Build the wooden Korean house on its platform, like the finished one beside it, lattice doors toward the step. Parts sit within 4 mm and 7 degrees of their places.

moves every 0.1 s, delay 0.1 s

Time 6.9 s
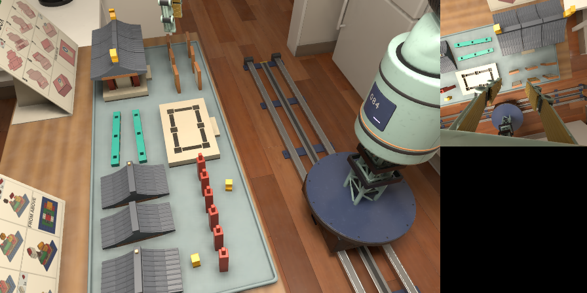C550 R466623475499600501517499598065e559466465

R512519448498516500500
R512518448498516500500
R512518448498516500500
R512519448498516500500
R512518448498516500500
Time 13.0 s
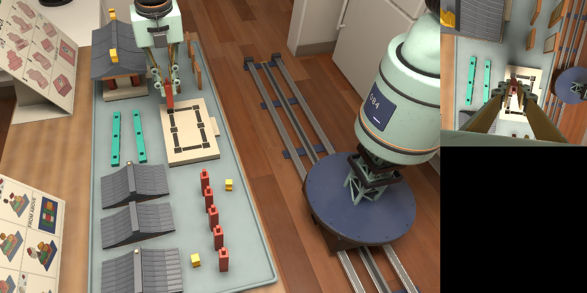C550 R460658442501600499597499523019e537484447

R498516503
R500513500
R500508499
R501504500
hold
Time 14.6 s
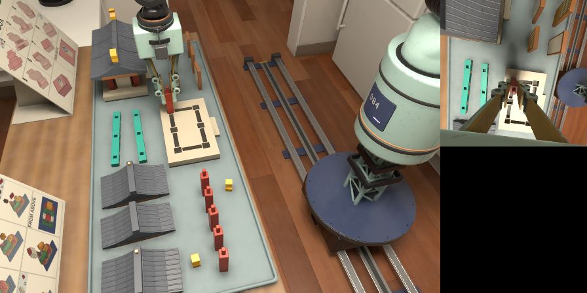C550 R460667443500600500597500522019e532490447

R500504500
R500505500
R500504500
R500504500
R500503500
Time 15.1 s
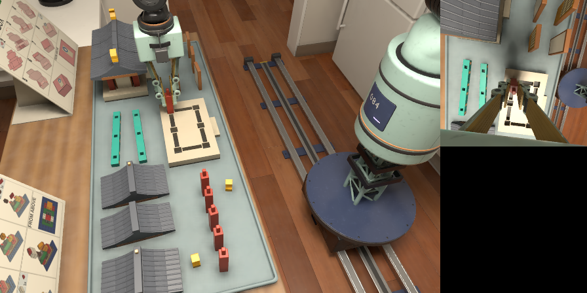C550 R460670443500600500597500522019e531491447

hold
hold
R500500500500500500521
hold
hold
hold
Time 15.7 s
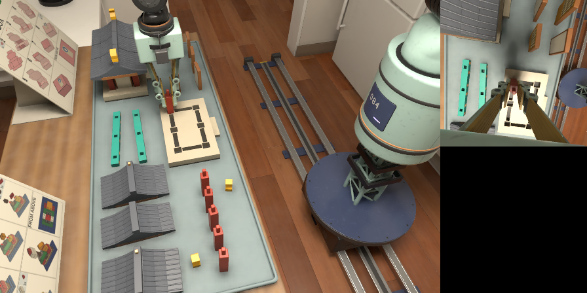C550 R459671443500600500597500522024e531492447

hold
R501493500
R501483500
R502475495
R504472488
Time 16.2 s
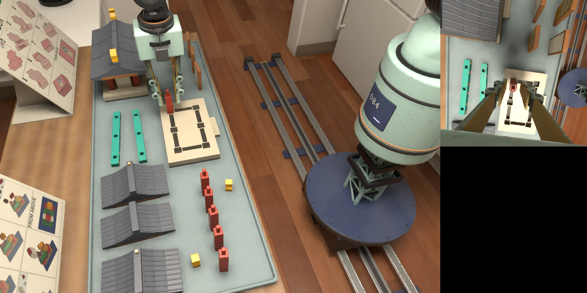C550 R460667443500600500597500522040e533490447

R509474478
R513478468
R515484461
R516488459500500499504
R517491459
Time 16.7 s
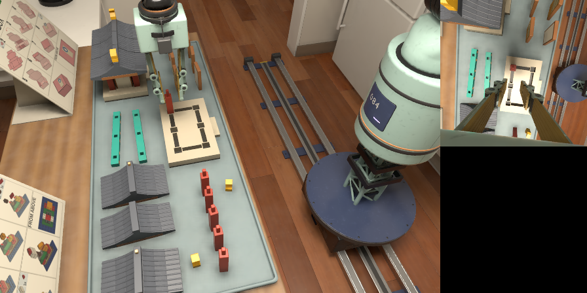C550 R465655430499600501597500522040e542481439

R516495459
R516497459
R517499459
R517501459
R516502459
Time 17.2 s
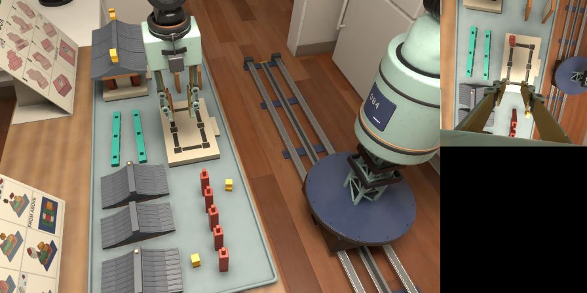C550 R475652406500600502597500522044e549477423

R516502459
R517502459
R516503459498500500500
R516504460
R516504463
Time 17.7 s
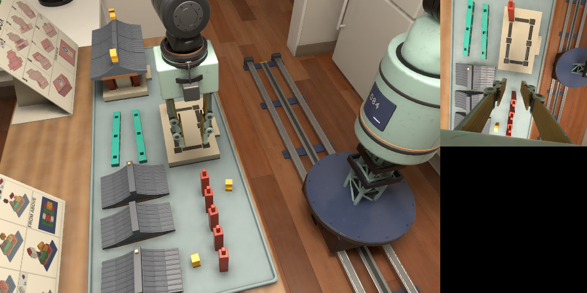C550 R483653386499600501597500522044e553477413

R514503467
R510502475
R507501483
R504501491
hold
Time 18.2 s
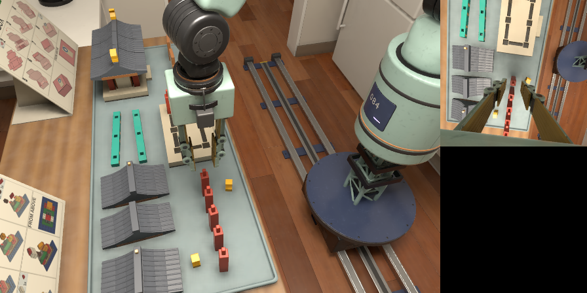C550 R490654370500600501598500522044e556478403

hold
R500501500
R500507500
R499515500500499500500
R499524500
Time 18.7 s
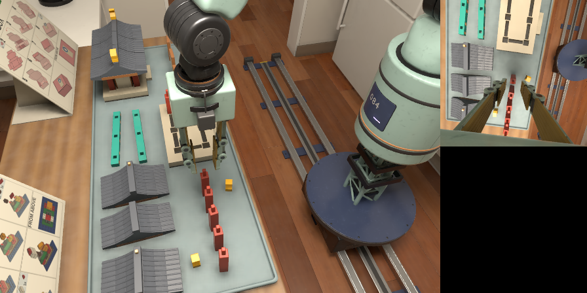C550 R490655369500600500598500522044e556478403

R500530500500499500500
R500529501500499500500
R500523501
R500514500
R500509500
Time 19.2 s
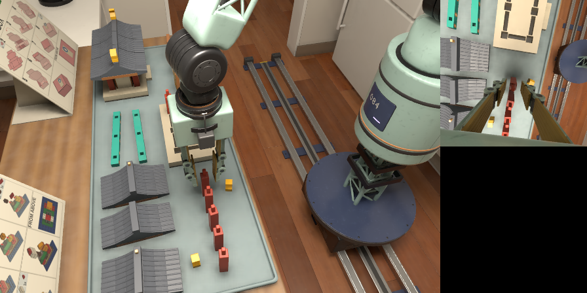C550 R490669369501600500597499524044e548487399

R500505500
R500501500
hold
R500500500500500500467
R500500500
hold
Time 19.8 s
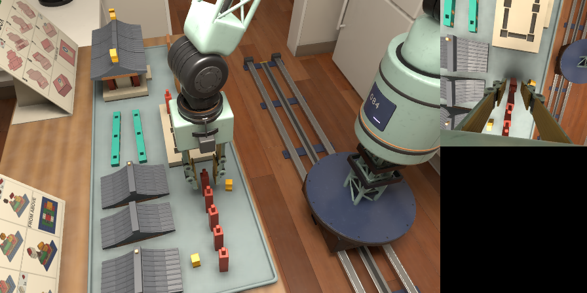C550 R490672369500600500597500524044e547488399

hold
hold
hold
R500498500
R500487500
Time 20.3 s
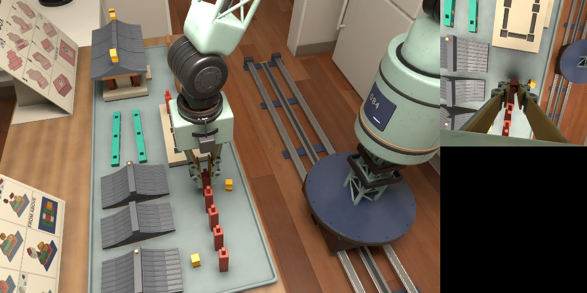C550 R490672369500600500597500524019e547488399

R500475501
R499472509
R498478519
R496483532
R495486543
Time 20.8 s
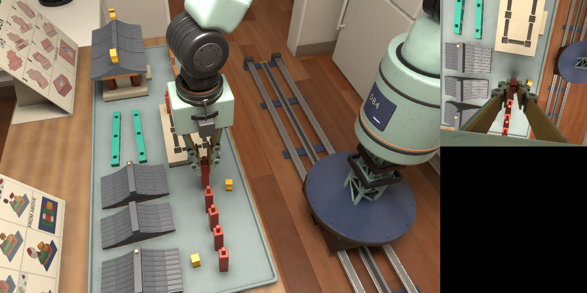C550 R489661373500600500597500524019e552481404

R494490549
R494492550
R494494549
R494496549
R494498550
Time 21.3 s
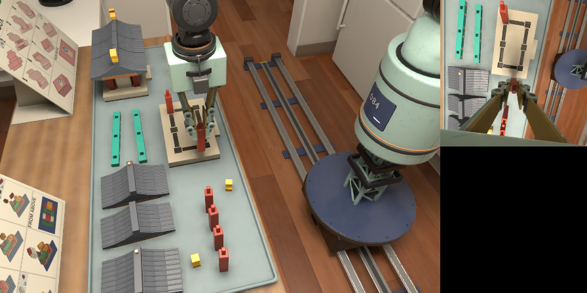C550 R486656398500600499597500524019e552475421

R494499550
R494501549501501500500
R494502549
R494504549
R495505549
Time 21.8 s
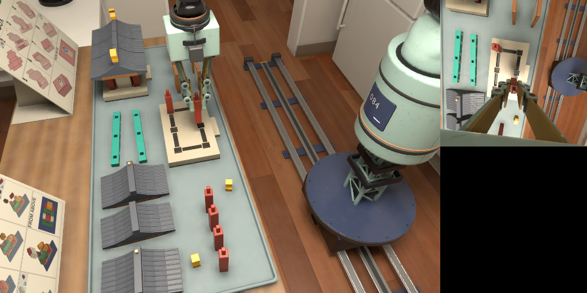C550 R483656427500600498597500523019e549474440

R495506544
R496507537
R496509526
R498511517
R499512507
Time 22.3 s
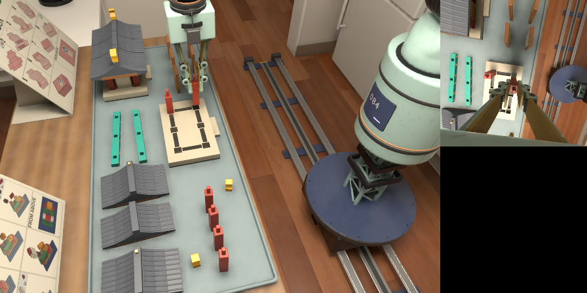C550 R480659446501600498597500523019e546476450

R500512502
R500510500
R500507500
hold
hold
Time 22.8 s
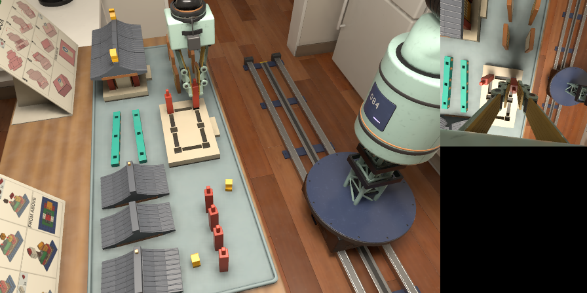C550 R480664448500600500597500523019e542480450

hold
hold
hold
R500502500
R500504500500501500500
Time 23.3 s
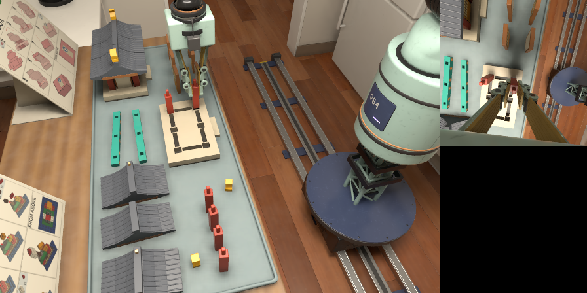C550 R480664448500600500597500523019e542480450

R499505500
R500504500
R500504500
R500505500
R500505500
